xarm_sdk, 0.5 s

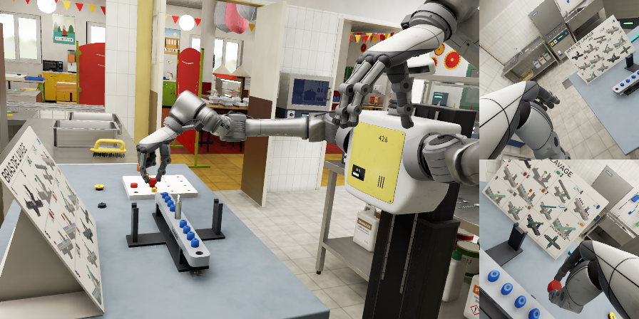R 771 -154 121, 0 0 -100, 99 16 0, 7, tips 16 34 134, 18 66 136, 7 48 68, -11 46 60. L 539 439 386, 0 0 -100, -100 0 0, 104, tips 9 10 133, 25 -112 135, 7 -113 135, -11 -113 131. Base. Camera 964 911 440, -39 -89 -23, -92 38 9
right.set_servo_cartesian([771.2, -153.9, 121.0, -179.9, 0.2, 99.1])
right.set_gripper_position(59)
right.move_thumb(15.8, 33.7, 133.9)
right.move_index(18.3, 66.3, 135.6)
right.move_middle(7.1, 47.8, 68.3)
right.move_ring(-10.9, 45.8, 60.4)
left.set_servo_cartesian([538.7, 438.6, 385.7, 179.9, 0.0, -90.0])
left.set_gripper_position(850)
left.move_thumb(8.8, 9.9, 133.1)
left.move_index(24.9, -112.5, 134.8)
left.move_middle(6.5, -112.6, 135.3)
left.move_ring(-11.3, -113.2, 131.3)
base.move(0.0, 0.0, 0.0)

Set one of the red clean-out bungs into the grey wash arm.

right.set_servo_cartesian([759.1, -36.7, 148.2, -180.0, 0.2, 102.2])
right.set_gripper_position(0)
right.move_thumb(20.8, 63.7, 121.9)
right.move_index(21.7, 36.7, 122.3)
right.move_ring(-10.9, 46.5, 60.2)
left.set_servo_cartesian([538.8, 438.6, 385.7, 179.9, -0.1, -90.0])
base.move(0.0, -0.1, 0.0)
